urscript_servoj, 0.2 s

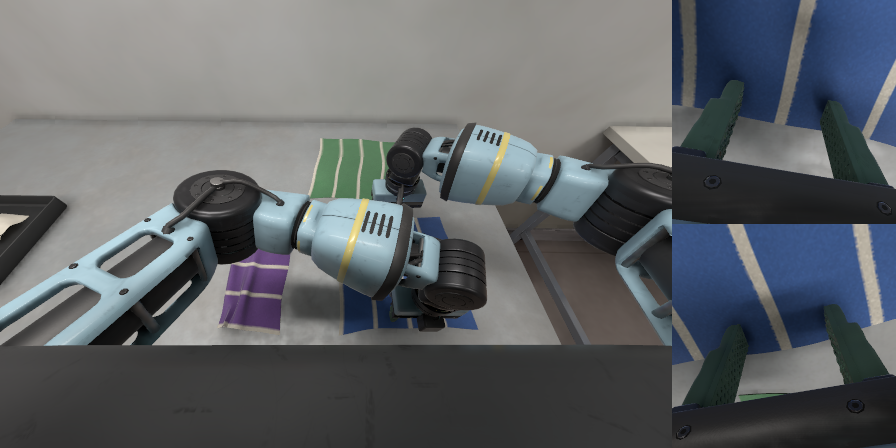R joints 103 28 -92 86 80 -82 -122, 542 -140 817, -1 0 -100, 0 100 0, 58. L joints 101 -13 -100 93 76 -85 107, 302 -150 817, 0 1 -100, -1 -100 -1, 58. Torso joints 414. Base. Head 0 55. Camera 182 0 1309, 57 0 -82, 0 -100 0
servoj([1.8015, 0.4917, -1.6065, 1.4966, 1.3915, -1.4253, -2.1234]) # right
rq_move(121) # right
servoj([1.7698, -0.2318, -1.7389, 1.6168, 1.3221, -1.4880, 1.8752]) # left
rq_move(120) # left
set_torso([0.414])
set_base([0.000, 0.000, 0.0000])
set_head([-0.0012, 0.9600])

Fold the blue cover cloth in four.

servoj([1.8000, 0.4916, -1.6070, 1.4961, 1.3899, -1.4234, -2.1232]) # right
servoj([1.7680, -0.2314, -1.7401, 1.6154, 1.3204, -1.4861, 1.8741]) # left
set_head([-0.0001, 0.9593])
